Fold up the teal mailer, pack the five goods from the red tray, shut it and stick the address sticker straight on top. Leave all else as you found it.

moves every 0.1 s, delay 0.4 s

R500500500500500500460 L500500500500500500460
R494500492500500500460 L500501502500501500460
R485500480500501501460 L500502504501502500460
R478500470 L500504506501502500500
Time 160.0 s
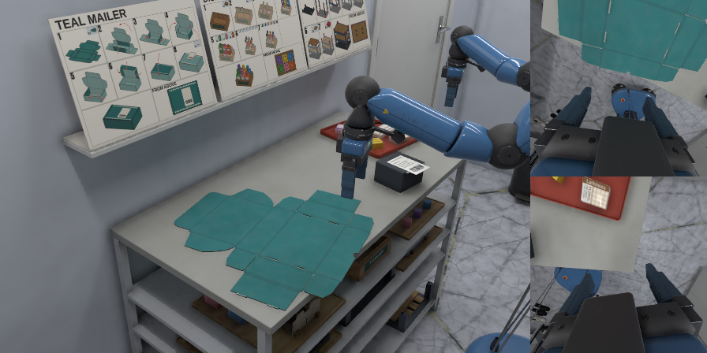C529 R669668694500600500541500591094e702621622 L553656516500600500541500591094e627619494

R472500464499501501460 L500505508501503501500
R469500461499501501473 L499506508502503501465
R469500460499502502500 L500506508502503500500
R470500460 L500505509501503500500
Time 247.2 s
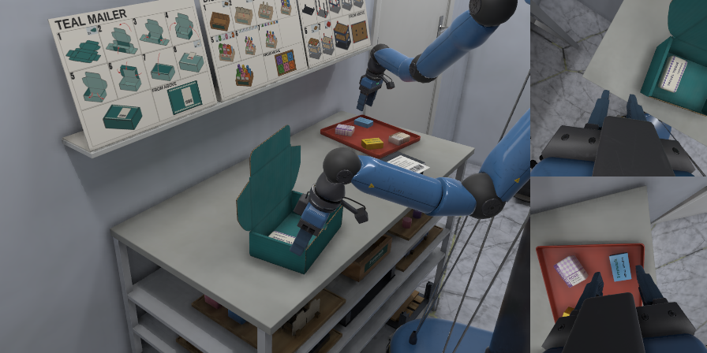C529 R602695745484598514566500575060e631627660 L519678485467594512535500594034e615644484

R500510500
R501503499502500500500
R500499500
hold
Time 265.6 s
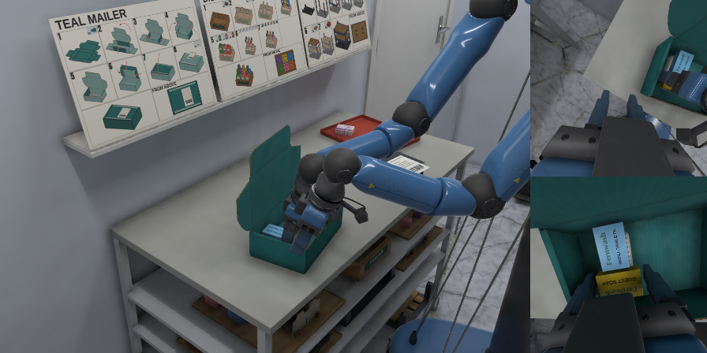C529 R518705529482598511549499587084e596633564 L519678485467594512535500594034e615644484

R502467500
R504456502
R507454507
R513465522500501500500
R520479537500502500500
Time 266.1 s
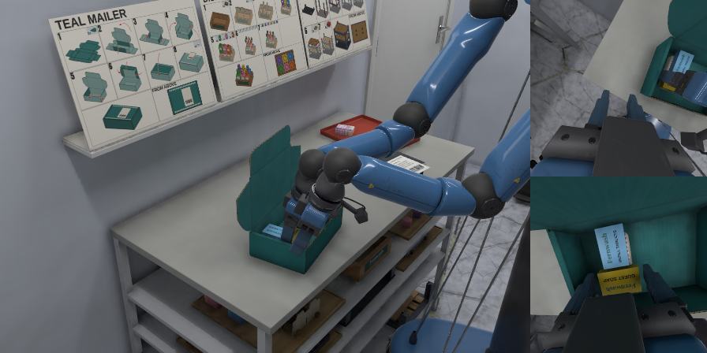C529 R519700529482598511549500587084e597634564 L519678485467594512535500594034e615644484

R523491545500503499500
R524497548500503499500
R524499548500503500500
R524500548501503500500
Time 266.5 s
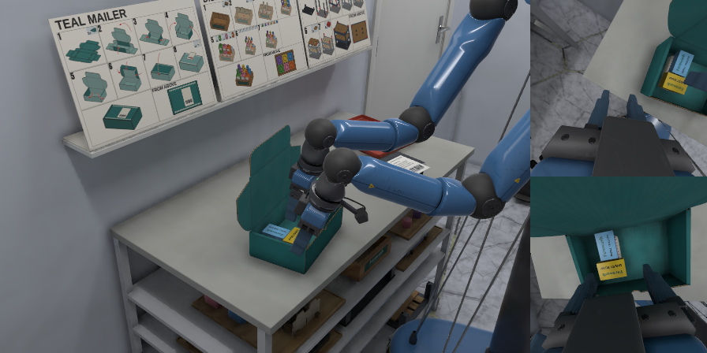C529 R523684536482598510550500587084e601638568 L519678485467594512535500594034e615644484

R525500548501503500500
R525500548501503500500
R524501549501503499500
R523502549500503499500
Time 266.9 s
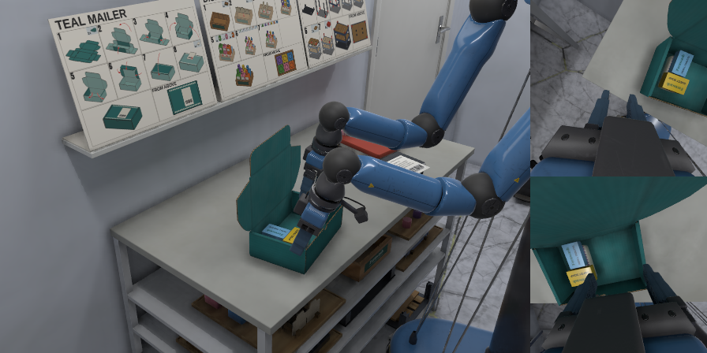C529 R534682557482598510554501584084e613647579 L519678485467594512535500594034e615644484

R522502549500503500500
R522503549501503500506
R522504549501503500500
R522504549501503500500
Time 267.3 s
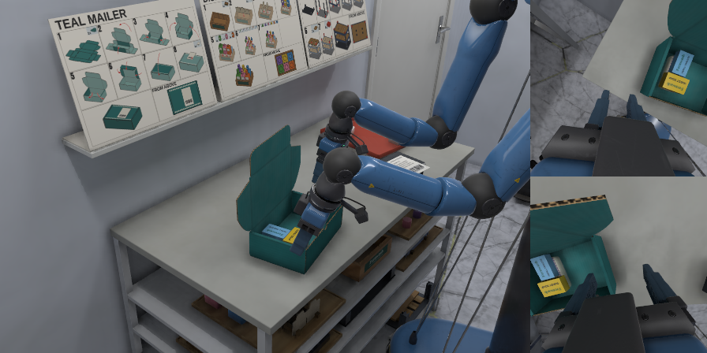C529 R544682578483598511557501582084e625653589 L519678485467594512535500594034e615644484

R522503548501503499500
R522503548501503499500
R522504549501503500500
R521504549501503500500
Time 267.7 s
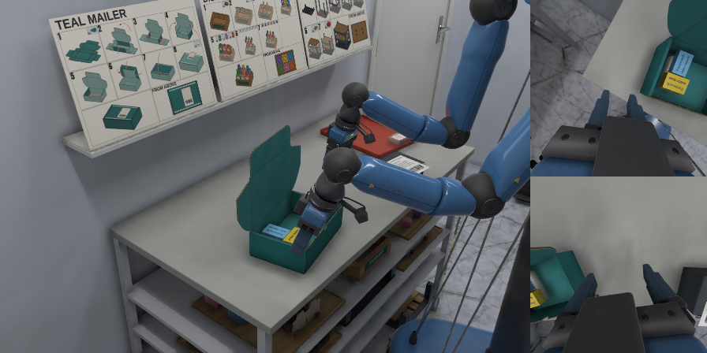C529 R554683600483598512561501579084e637655595 L519678485467594512535500594034e615644484

R522504549501504500500
R522503549501504500500
R523503548501503500500
R524504548501503500500
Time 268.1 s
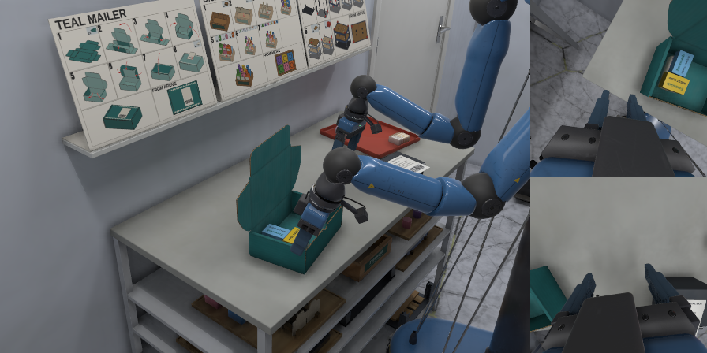C529 R564685621484598512564501577090e645656596 L519678485467594512535500594034e615644484

R528504546501503499500
R532503543501503499500
R535503540501503500500
R537504539500503500500
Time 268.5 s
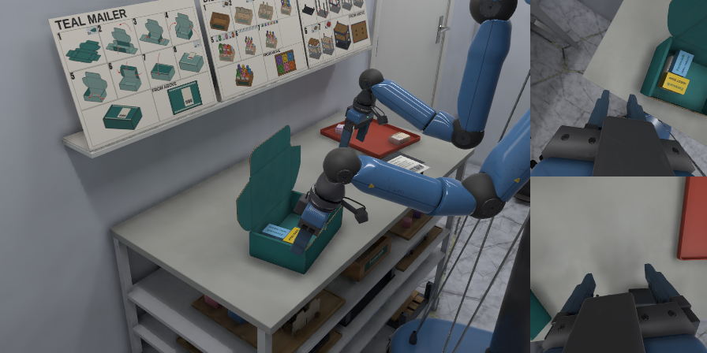C529 R574686642484598513568501573090e647656595 L519678485467594512535500594034e615644484

R537504539500504499500
R537503539501504499500
R537503538501503499500
R537504539501503499500
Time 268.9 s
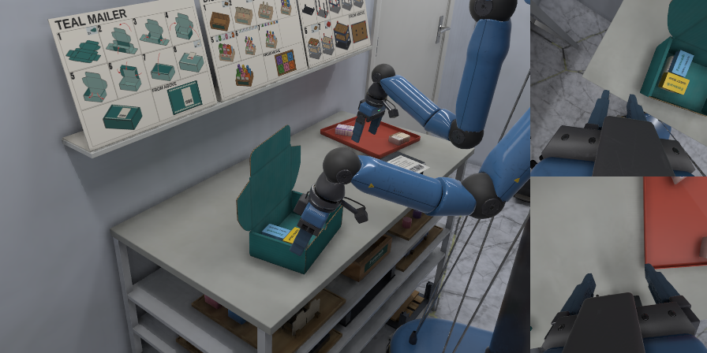C529 R588688661485598514571501571090e647656596 L519678485467594512535500594034e615644484

R537504539501503500500
R538503539501503500500
R538503539500503499500
R536503537500503499500
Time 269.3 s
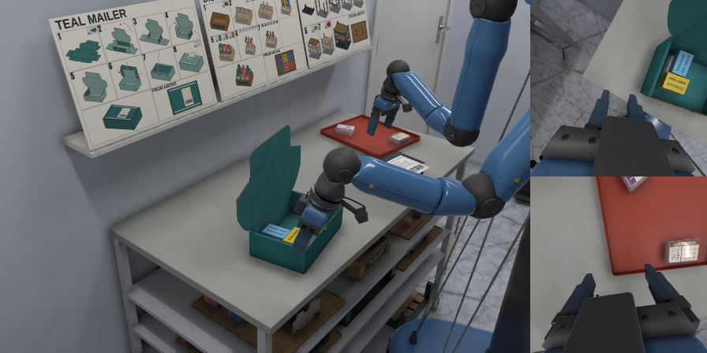C529 R605690678486598514574501567090e646656599 L519678485467594512535500594034e615644484

R531502532501503499500
R524502525
R514501514
R505500504500501500500
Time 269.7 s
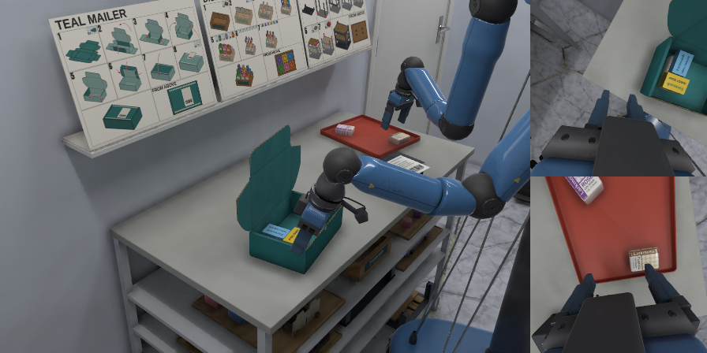C529 R621691695486598515577501564090e644655609 L519678485467594512535500594034e615644484

hold
hold
R501515500
R502531499501501499500
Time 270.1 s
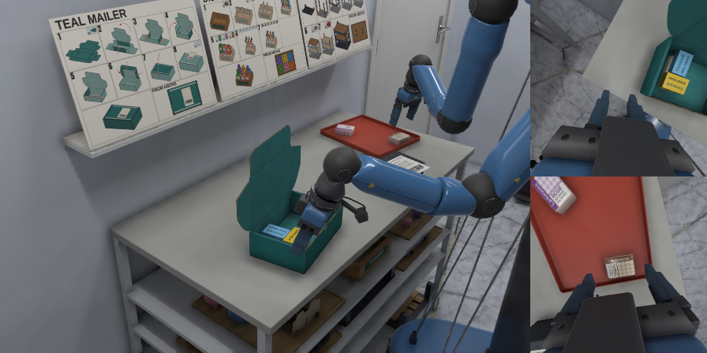C529 R630692703487598516578500562090e645653617 L519678485467594512535500594034e615644484

R501536499
R500534500
R500525500
R501515499
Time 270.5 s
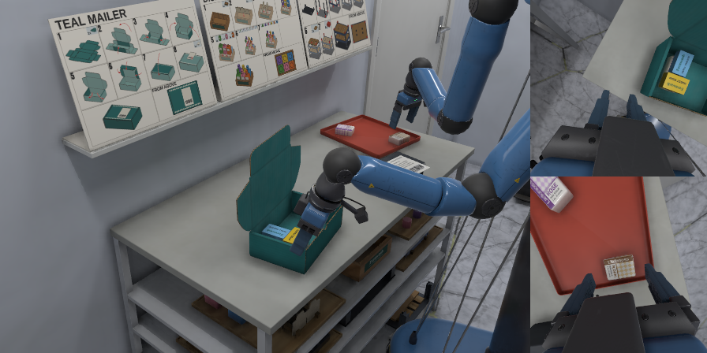C529 R630697703487598516579500561090e645653616 L519678485467594512535500594034e615644484

R501506500
R500501500
hold
R500500500500500500460
